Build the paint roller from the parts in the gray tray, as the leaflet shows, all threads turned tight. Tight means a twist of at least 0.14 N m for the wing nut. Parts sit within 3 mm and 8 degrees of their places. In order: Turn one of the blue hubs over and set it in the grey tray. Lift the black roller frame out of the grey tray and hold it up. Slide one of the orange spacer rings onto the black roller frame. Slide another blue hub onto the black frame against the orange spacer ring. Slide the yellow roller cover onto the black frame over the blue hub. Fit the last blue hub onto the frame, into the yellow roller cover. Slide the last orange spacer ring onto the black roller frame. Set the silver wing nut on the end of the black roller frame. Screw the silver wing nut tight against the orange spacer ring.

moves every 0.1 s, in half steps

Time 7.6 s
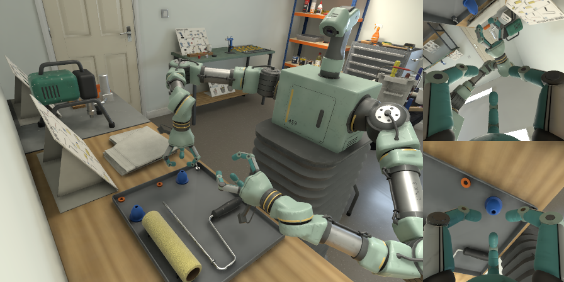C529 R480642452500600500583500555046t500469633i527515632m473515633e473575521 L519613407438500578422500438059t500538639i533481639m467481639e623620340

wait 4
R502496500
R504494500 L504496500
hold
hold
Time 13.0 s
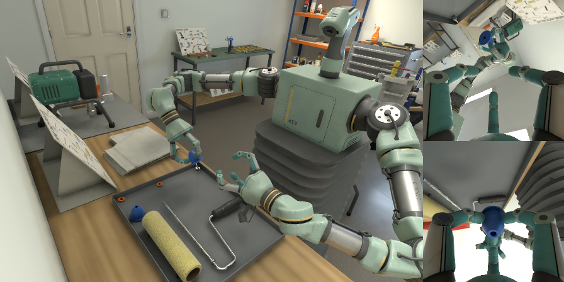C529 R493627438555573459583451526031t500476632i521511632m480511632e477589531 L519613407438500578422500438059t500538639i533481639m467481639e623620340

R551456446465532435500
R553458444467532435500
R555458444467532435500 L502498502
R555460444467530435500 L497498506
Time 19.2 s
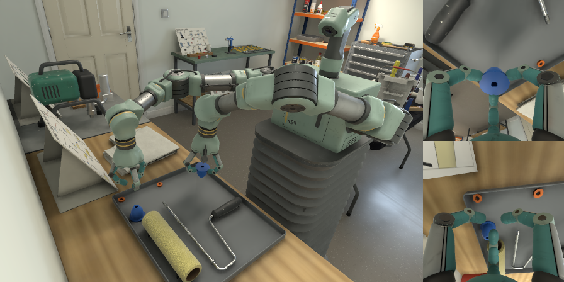C529 R442645422502600498600498505030t500477633i519511632m480511632e474577485 L500638438496600505412499452044t500532634i525486632m475486632e549545393

L504564502e470576518
R504502498 L504556500e480570498
R504498500502500500500 L504542500e489554491
R504498500 L502524500e493538493
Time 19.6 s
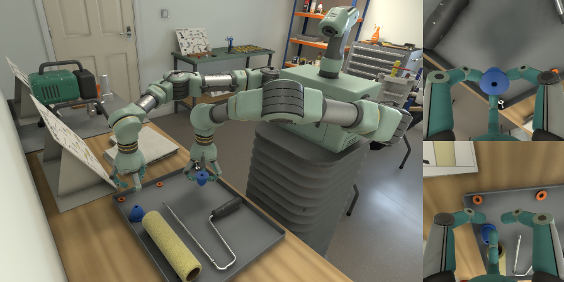C529 R442647422500600500600500505030t500477633i519511632m480511632e474577485 L500646438500600499412500453044t500532634i525486632m475486632e546555395

Le497524494
hold
hold
hold
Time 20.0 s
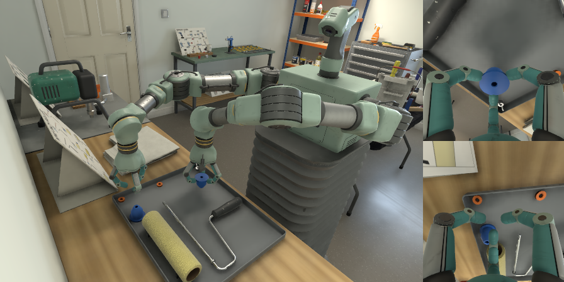C529 R442647422500600500600500505030t500477633i519511632m480511632e474577484 L500649438500600499412499453044t500532634i525486632m475486632e545557394

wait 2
L506506501
L506514501
L506524501
L506528501e494538496
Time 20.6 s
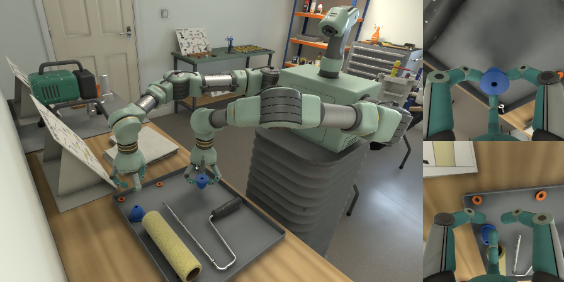C529 R442647422500600500600500505030t500477633i519511632m480511632e474577484 L500651438500600499412499453044t500532634i525486632m475486632e545559394

L504522500e497536492
L504514498e497536490
Le499520494
Li495502498m505503498
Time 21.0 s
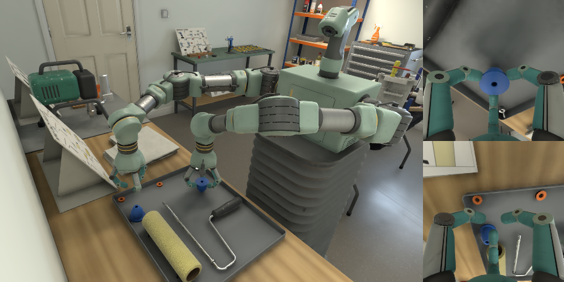C529 R442647422500600500600500505030t500477633i519511632m480511632e474577484 L500654438500600499412499453044t500532634i525486632m475486632e545563393

Lt500498500i498501500m502501500
Lt500501501i501500500m499500500
Lt500502502i502499500m498499500
L502498500t500503504i502498501m497498501
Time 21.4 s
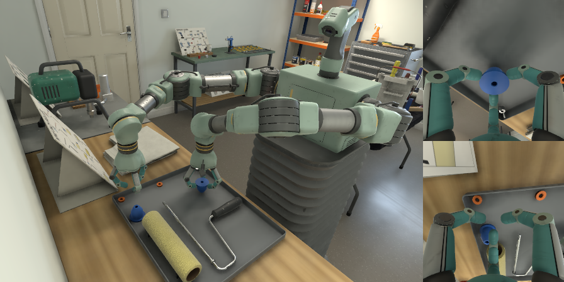C529 R442647422500600500600500505030t500477633i519511632m480511632e474577484 L500654438500600499412499453047t500533635i527485633m473485633e545563393

Lt500505506i503498503m497498503
Lt500503504i506497506m495497506
Lt500502501m496497505
Lt500502500
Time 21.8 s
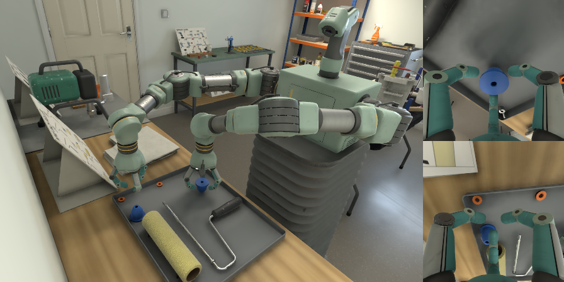C529 R442647422500600500600500505030t500477633i519511632m480511632e474577484 L500654438500600499412499453058t500537640i532482638m468482638e545563393

Lt500501500i500499501
Lt500500499
Lt500499499
L504496500
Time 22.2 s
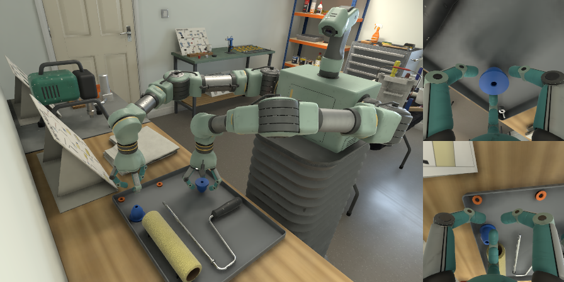C529 R442647422500600500600500505030t500477633i519511632m480511632e474577484 L500654438500600499412499453060t500538639i533481639m467481639e545563393

L504486500
L504474500
L504454494
L507440487t500499498i496502495m504502495
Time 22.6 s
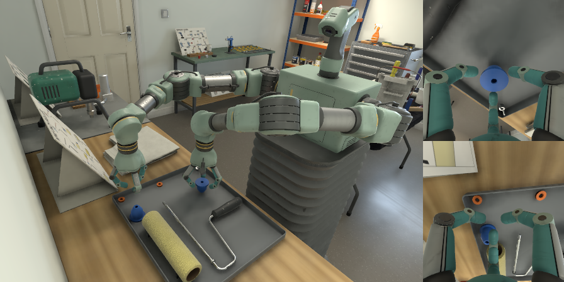C529 R442647422500600500600500505030t500477633i519511632m480511632e474577484 L500652438500600499412499453059t500537639i533481639m467481639e545561393

L513436461500502500500t500496495m504503495
L524444434t500496499i497502500m503502500
L535458399t500500501i499501498m501501498
L543474373502504498500t500499499i500500499m500500499
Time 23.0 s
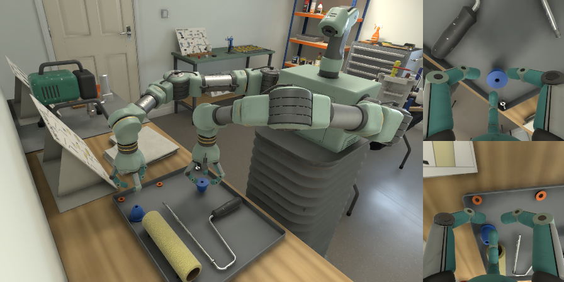C529 R442647422500600500600500505030t500477633i519511632m480511632e474577484 L502644432500600499412499453051t500534637i529483636m471483636e549555386

L544490365t500500501i497502498m503502498
L543508373502504498500t500500499i500500499m500500499
L532524402500504500500t500499499
L524536434t500497497i497502498m503501498
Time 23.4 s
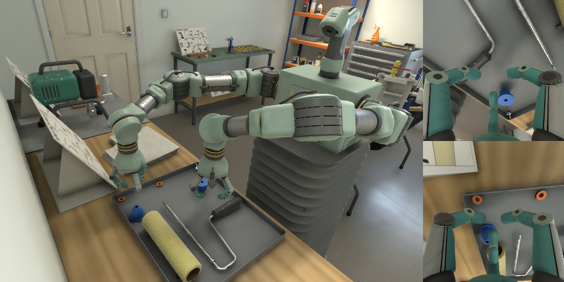C529 R442647422500600500600500505030t500477633i519511632m480511632e474577484 L508643410500600500411500455049t500534636i528484634m472484634e558553370

L515534463t500499498i501500500m499500500
L509524485
Lm498499501
hold
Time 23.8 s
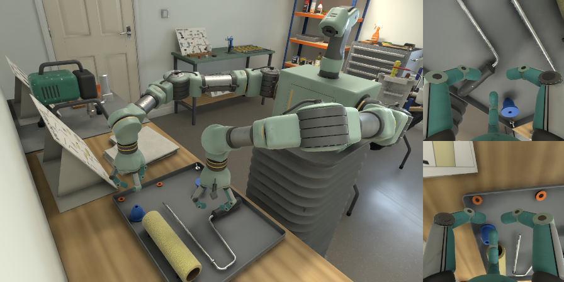C529 R442647422500600500600500505030t500477633i519511632m480511632e474577485 L510647406500600500410500456049t500533634i528484634m472484634e559556367

hold
hold
L504510498
L506524499
L508546499
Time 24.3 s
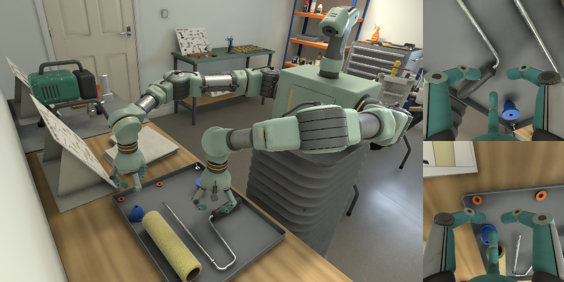C529 R442647422500600500600500505030t500477633i519511632m480511632e474577485 L510650406500600500410500456049t500533634i528484634m472484634e559557367

L508560499
L506560499
L506550501
L502530500
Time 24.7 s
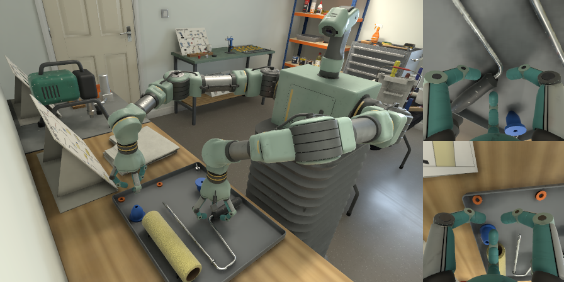C529 R442647422500600500600500505030t500477633i519511632m480511632e474577485 L511659406500600500410500456049t500533634i528484634m472484634e558563367

hold
hold
hold
hold
Lt500496499i497502499m503502499
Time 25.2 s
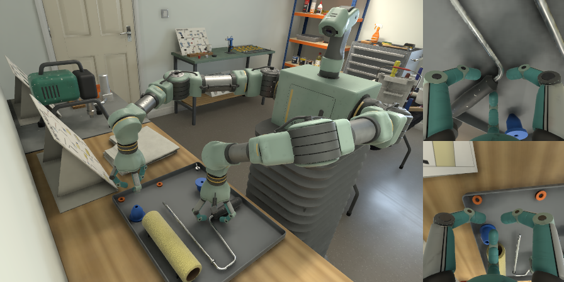C529 R442647422500600500600500505030t500477633i519511632m480511632e474577485 L511660406500600500410500456049t500533634i528484634m472484634e557564367

Lt500495499i496502499m504502499
Lt500496499
Li495503499m505503499
Li495503500m505503500
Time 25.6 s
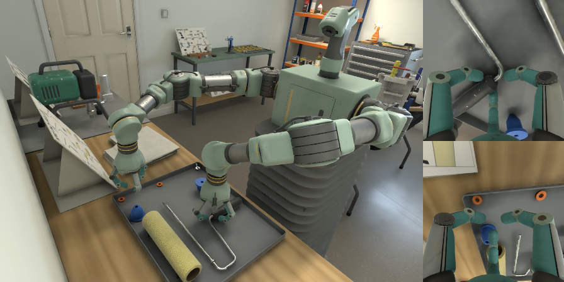C529 R442647422500600500600500505030t500477633i519511632m480511632e474577485 L511660406500600500410500456038t500528633i523487633m477487633e557564367

Lt500493500i495502500m505503500
Lt500494500i499500500m505503500
Li501499500m505503500
Lt500497497i491505495m508504495
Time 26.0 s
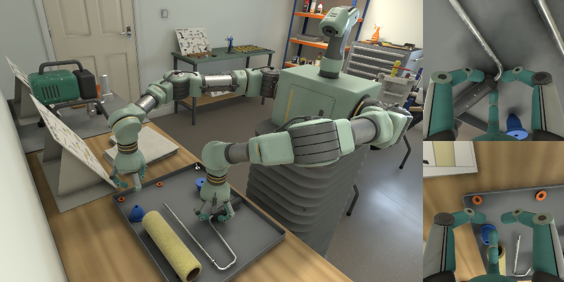C529 R442647422500600500600500505030t500477633i519511632m480511632e474577485 L511660406500600500410500456031t500523633i523487633m481490634e557564367

L504498500t500493494i484509490m513507490
Lt500492494i483510489m514508489
Lt500494497m513505491
Lt500495498i482507490m514504491
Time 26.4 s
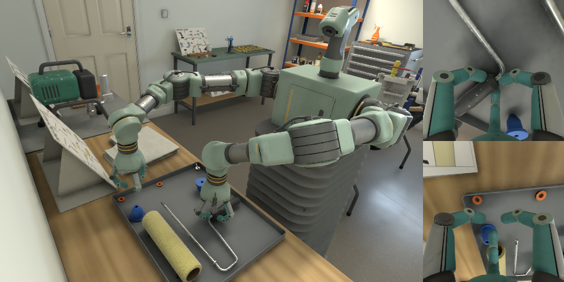C529 R442647422500600500600500505030t500477633i519511632m480511632e474577485 L511660406500600500410500456023t500518628i521491631m483495630e557564367

Lt500497499i483506491m513503492
Li484506491m512502493
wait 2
Rt500492500i508504500m493504500 L504490500
Rt500488504i515508509m486508509 L504480500
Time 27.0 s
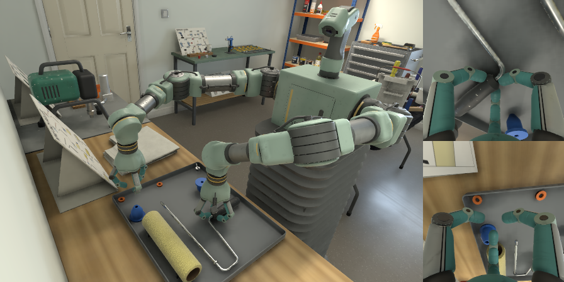C529 R442647422500600500600500505033t500475633i521512633m479512632e474577485 L511660406500600500410500456023t500518628i521491631m483495630e557564367

Rt500484513i514508513m486508513 L504462498
Rt500487512i511506511m489506511 L508446495502500502500t500498499
Ri506504506m494504506 L523430488506500504500t500496499i482508489m514503491
Rt500497502 L542418479509502507500t500495498i480509487m516504489
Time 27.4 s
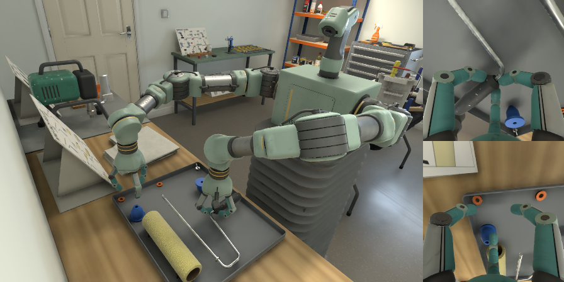C529 R442647422500600500600500505070t500458646i538522646m462522646e474577485 L512653405499600501410499456023t500517628i521491632m483495630e559560366

L563408465515504509500t500494496i478510484m518505487
Rt500499500 L580404455519504512500
L591402448523506514500t500494497i479510485
L597400446523506516500
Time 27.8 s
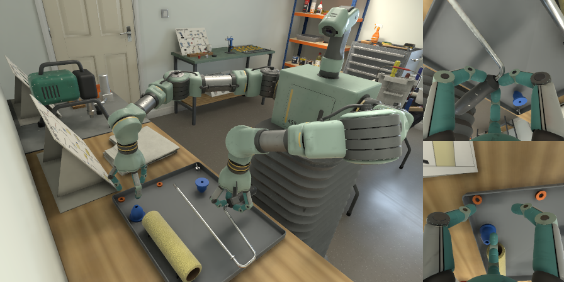C529 R442647422500600500600500505072t500456646i538522647m462522647e474577485 L523639398492599511409497458023t500517628i521491632m483495630e574552353

L597400446523506516500
L597404448523506516500
L584416455521506514500
L569430464517506511500e620492456
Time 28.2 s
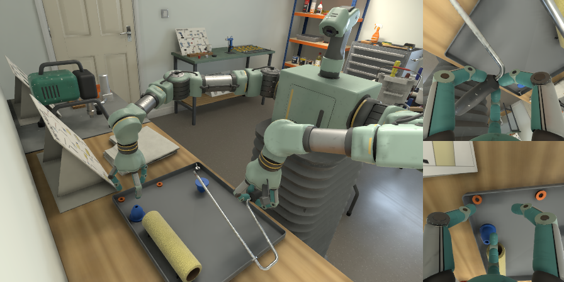C529 R442647422500600500600500505072t500456646i538522647m462522647e474577485 L536625391484596523408494460023t500517628i521491632m483495630e598547339

L546452476511504507500e578492477
L527470486e543496488
Le516500495
hold
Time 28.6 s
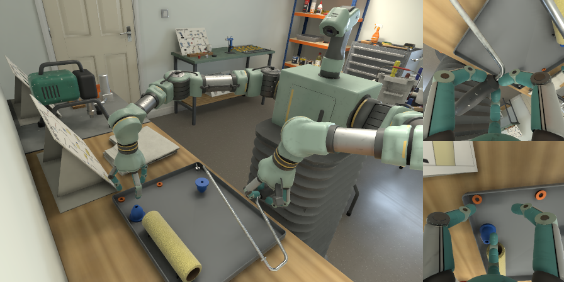C529 R442647422500600500600500505072t500456646i538522647m462522647e474577484 L541620388482595526408493461023t500517628i521491632m483495630e609546336

hold
Lm518504488
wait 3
R504510502
R506526503
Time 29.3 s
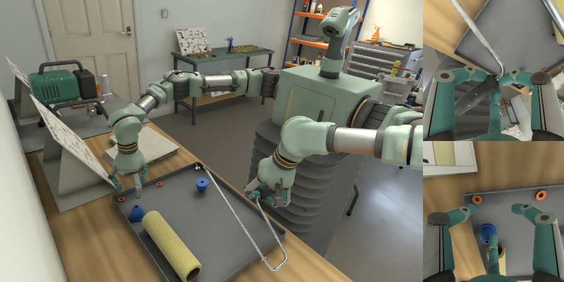C529 R442647422500600500600500505072t500456646i538522647m462522647e474577484 L541620388482595526408494461023t500517628i521491632m483495630e609546336

R506546503 Li478509484
R506558503
R504550502
R506536503
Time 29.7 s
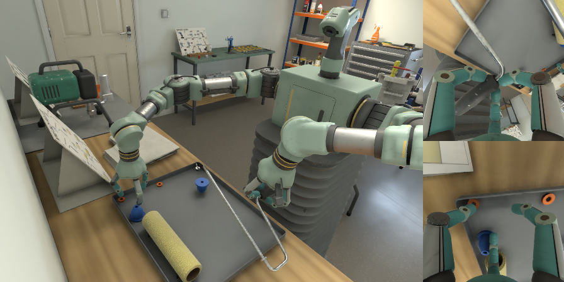C529 R442654422500600500600500505072t500456646i538522647m462522647e474582484 L541620388482595526408494461023t500517628i521491632m483495630e609546336

R508518501
R516508501
R526502502
R534502503
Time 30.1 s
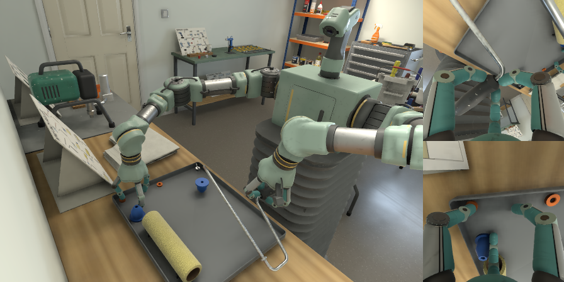C529 R443657422499600500600501505072t500456646i538522647m462522647e474583485 L541620388482595526408494461023t500517628i521491632m483495630e609546336

R540502501t500500501
R542502502 Lm519503488
R544502502
R544502502
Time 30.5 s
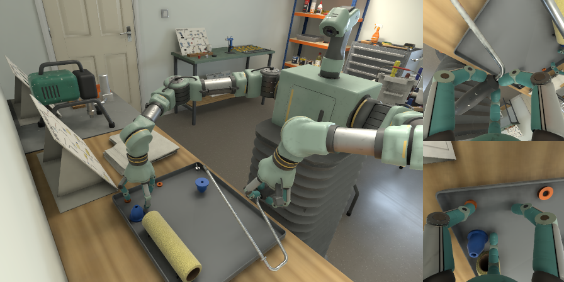C529 R449657422499600500600501505073t500454647i538522647m462522647e474583487 L541620388482595526408494461023t500517628i521491632m483495631e609546336

R542502504t500502500
R536500503t500503500
R528490504
R518476504t500503500
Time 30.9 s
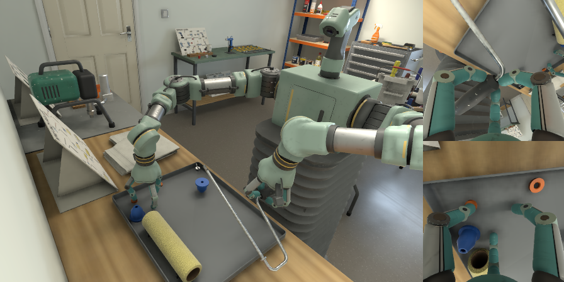C529 R454657422499600500600501505073t500456647i538522647m462522647e473583488 L541620388482595526408494461023t500517628i521491632m483495631e609546336

R506462503500498498500
R498452502500496498500t500504495i496498496m503498496
R490462501500492500500t500508491i490494486m510494486 L504496502
R482476500500490500500t500510488i490494487m510494487
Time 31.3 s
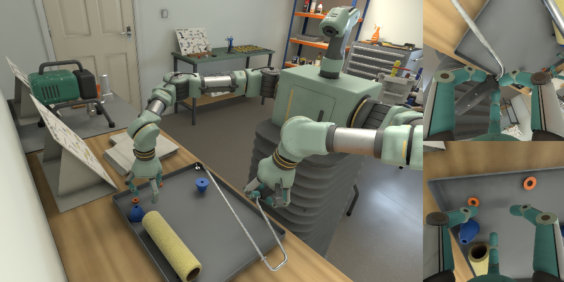C529 R455652422500600500600500507060t500462642i533519641m467519641e473579489 L541620388482595526408494461023t500517628i521491632m483495631e609546336

R478490500500490500500t500511490i491495491m509494491
R476496498500488500500t500507495i491495497m509495497
R476500500500488500500i497498499m503498499
R474500500500488500500t500502500i496497500m504498500
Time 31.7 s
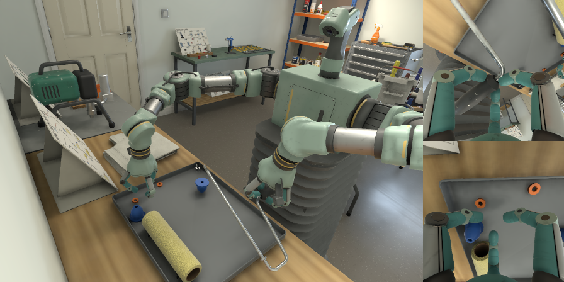C529 R451651422500600500599500513037t500472633i522513633m478513632e473579487 L541620388482595526408494461023t500517628i521491632m483495631e609546336

R474500500500488500500t500504499
R476500500500488500500t500497501i495497499m505497499
R478500500500488500500t500503500i499499500m501499500
R478500500500490502500t500503499i498499499m502499499
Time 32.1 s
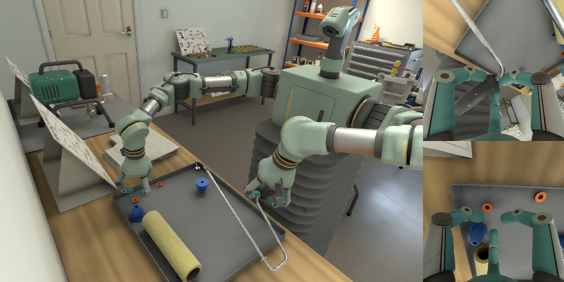C529 R447651421500600500598500519032t500473633i519511632m481511632e474579485 L541620388482595526408494461023t500517628i521491632m483495631e609546336

R484500501500492502500t500504499i501501500m499500500
R490500501
R496498502 Lt500495498i477509483m519502488
hold
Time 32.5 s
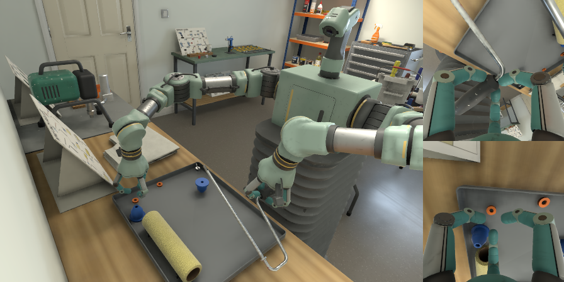C529 R444652421500600500597500523030t500477632i520511632m480511632e474579484 L541620388482595526408494461023t500517628i521491632m483495631e609546336

hold
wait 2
R498508502
R496522502
R494542501
